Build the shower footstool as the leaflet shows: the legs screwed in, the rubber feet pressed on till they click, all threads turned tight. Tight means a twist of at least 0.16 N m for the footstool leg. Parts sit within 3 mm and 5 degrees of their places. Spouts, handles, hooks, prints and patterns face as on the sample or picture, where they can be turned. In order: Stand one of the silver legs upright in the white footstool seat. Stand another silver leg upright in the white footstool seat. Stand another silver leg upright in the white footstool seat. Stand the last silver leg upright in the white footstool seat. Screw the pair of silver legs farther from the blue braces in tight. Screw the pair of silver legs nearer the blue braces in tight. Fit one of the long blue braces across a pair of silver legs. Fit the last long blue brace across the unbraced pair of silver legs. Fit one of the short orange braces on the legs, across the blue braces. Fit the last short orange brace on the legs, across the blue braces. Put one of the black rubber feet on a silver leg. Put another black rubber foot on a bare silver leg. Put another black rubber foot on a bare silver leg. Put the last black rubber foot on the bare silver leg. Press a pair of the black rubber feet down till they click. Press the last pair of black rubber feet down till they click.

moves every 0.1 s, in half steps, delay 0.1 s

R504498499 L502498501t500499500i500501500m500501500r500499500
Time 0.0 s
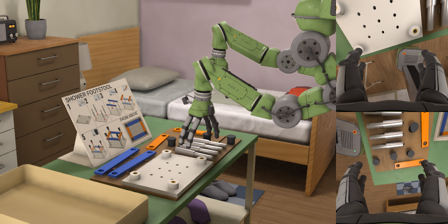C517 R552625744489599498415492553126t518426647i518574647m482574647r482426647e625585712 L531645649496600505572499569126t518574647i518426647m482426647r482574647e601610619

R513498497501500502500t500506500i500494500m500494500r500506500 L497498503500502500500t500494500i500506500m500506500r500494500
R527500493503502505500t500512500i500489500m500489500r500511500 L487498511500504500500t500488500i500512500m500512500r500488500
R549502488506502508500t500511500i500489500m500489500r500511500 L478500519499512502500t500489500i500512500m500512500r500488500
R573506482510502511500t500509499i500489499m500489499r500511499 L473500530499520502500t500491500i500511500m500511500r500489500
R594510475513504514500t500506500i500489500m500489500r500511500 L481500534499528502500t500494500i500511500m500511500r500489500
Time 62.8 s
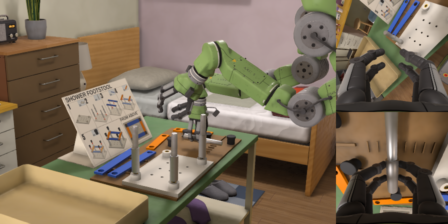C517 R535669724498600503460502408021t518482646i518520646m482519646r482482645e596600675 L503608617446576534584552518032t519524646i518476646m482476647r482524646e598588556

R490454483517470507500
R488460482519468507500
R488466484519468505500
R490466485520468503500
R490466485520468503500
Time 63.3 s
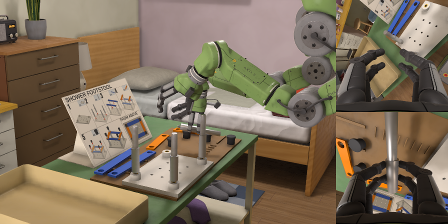C517 R531658720490598518487516402021t518482646i518520646m482519646r482482645e601600667 L503608616446576535584552518032t519524646i518476646m482476647r482524646e598588556

R488466482522468504500
R490466483522470502500
R490466483522470502500
R488466482523470500500
R490468483523470500500
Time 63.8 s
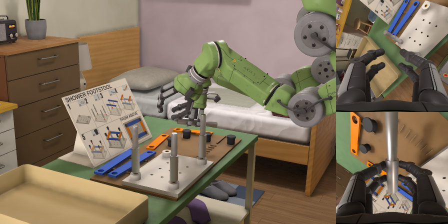C517 R528649717481592533514536408021t518482646i518520646m482519646r482482645e607601661 L503608616446576535584552518032t519524646i518476646m482476647r482524646e598588556

R490468485523470498500
R488470482524472496500
R488470482526472497500
R488470482526472497500
R486472482526474495500
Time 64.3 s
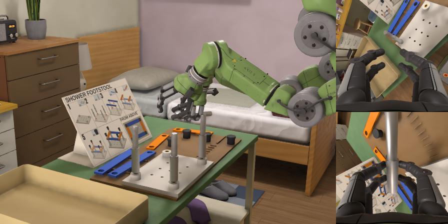C517 R524641713472584547538554425021t518482646i518520646m482519646r482482645e611602656 L503608616446576535584552518032t519524646i518476646m482476647r482524646e598588556

R486472482526474495500e513494489
R487476480527474493500 Le495504503
R487476480529476493500
R485478479529476491500
R483478479529476491500 L501496498500500500500
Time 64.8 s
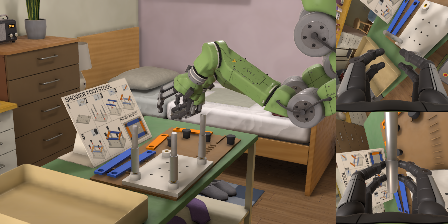C517 R519634708465572559557567452021t518482646i518520646m482519646r482482645e615602653 L503608616446576535584552518032t519524646i518476646m482476647r482524646e598589556

R483484479529478491500
R481486476530478489500e504498493
R481488476530480489500e500496494
R480492474530482489500
R480496474530482487500
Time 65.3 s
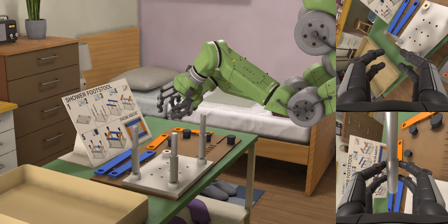C517 R514630702459558570571569484021t518482645i518520646m482519646r482482645e616602651 L503608616446577534584551518032t519524646i518476646m482476647r482524646e598588556

R480500474531482485500
R480504476530482487500
R481508478530484487500
R484512481533486486500
R486516482533486486500
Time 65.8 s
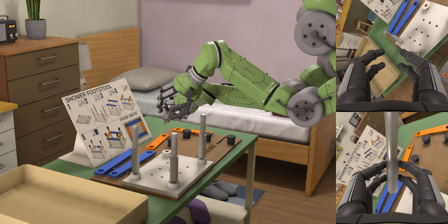C517 R508631697454545577579561512021t518482645i518520646m482519646r482482645e614603650 L503608616446577534584551518032t519524646i518476646m482476647r482524646e598588556

R490520485533488484500
R491522487533488484500
R493526488533490484500
R496528491531492484500
R498530493531492484500
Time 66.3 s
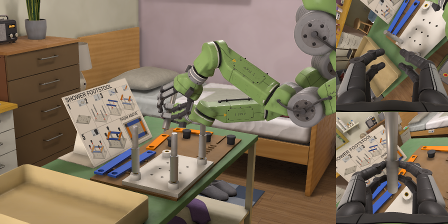C517 R504637693451525583584538538021t518482645i518520646m482519646r482482645e611606648 L503608616446577534584551518032t519524646i518476646m482476647r482524646e598588556

R497532495533492484500
R499536496533494484500
R501538498533496484500
R502544501531498484500
R502544501526498486500
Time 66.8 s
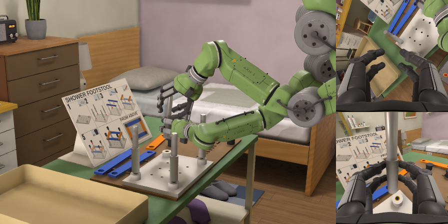C517 R503646692449507586586511550021t518482645i518520646m482519646r482482645e606610647 L503608616446577534584551518032t519524646i518476646m482476647r482524646e598588556

R502536499517498490500
R502524499510500494500
R504512499
hold
hold
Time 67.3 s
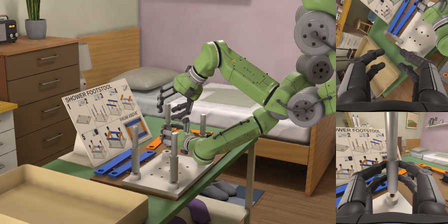C517 R503653692449500586586499551021t518482645i518520646m482519646r482482645e600611646 L503608616446577534584551518032t519524646i518476646m482476647r482524646e598588556

hold
Rt500530483i500456471m500456471
L502500501
R502500501
R501500502
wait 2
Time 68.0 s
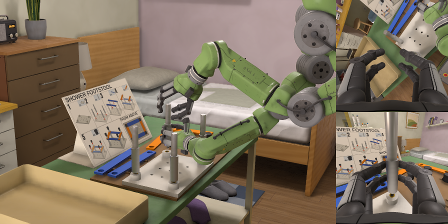C517 R503653692449500586586500551021t518482645i518519646m482519645r482482645e600611646 L503609616446577534584551518032t519524646i518476646m482476647r482524646e598588556

hold
R500500500
R500504500
R500508500
R500512500502500501500
R500514500
R502514501
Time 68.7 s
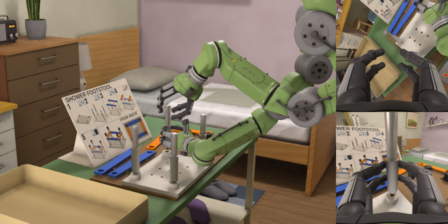C517 R503655692449500586586499551021t518482645i518519646m482519645r482482645e598611646 L503608616446577534584551518032t519524646i518476646m482476647r482524646e598588556

R502514501
R502510501
R502508501
hold
hold
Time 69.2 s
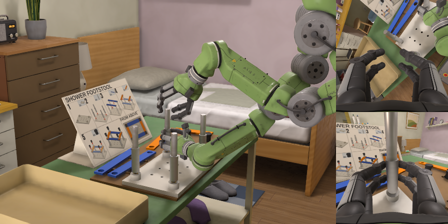C517 R503658692449499586586499551021t518482645i518519645m482519645r482482645e595611646 L503608616446577534584551518032t519524646i518476646m482476647r482524646e598588556

R502506501
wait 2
Rt500524489i500465481m500465481r500534482
Rt500508497i500487496m500487496r500513496
Rt500499500i500500501m500500501r500500501
Rt500499500i500501500m500501500r500499500
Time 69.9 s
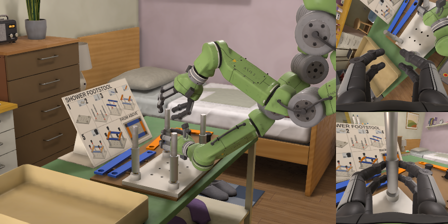C517 R503658692449499586586499551022t519482646i518520646m482520646r482482646e595611646 L503608616446577535584551518032t519524646i518476646m482476647r482524646e598588556

Rt500498500i500501500m500501500r500499500
Ri500501499m500501499r500498499
Rt500498499i500501499m500501499
hold
R505496497t500499500
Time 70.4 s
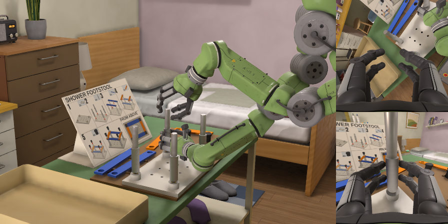C517 R503659692449500586586499551028t519478645i518523646m482523646r482479646e595611646 L503609616446577534584551518032t519524646i518476646m482476647r482524646e598588556

R509494490t500499501m500501501r500498501 L495500505501498498500e485508509
R513492481t500498501i500501501 L486502513502496494500e473510518
R519482468503500503500m500501501 L481506518501492488500
R520466458507502504500i500501501r500498500 L482510520501486482500e455500529
R513440460514504508500m500501500 L492512514500482477500e457502530
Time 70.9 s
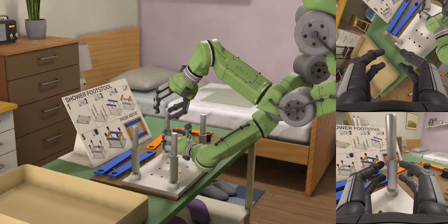C517 R505657688448499586586500552031t519476646i518524646m482524646r482477647e598612645 L500609618448579533586547521032t519524646i518476646m482476647r482524646e593589559

R502416469521504514500i500501500e502498494 L504514507498480475500e462496525
R493404480527506515500e489496493 L512514503498478475500e470494521
R490396485529506516500e485494496 L514516502498476475500e472496521
R496392484527504514500 L514516502498474475500
R508398484520502510500e506500502 L514516504497476474500e472490521
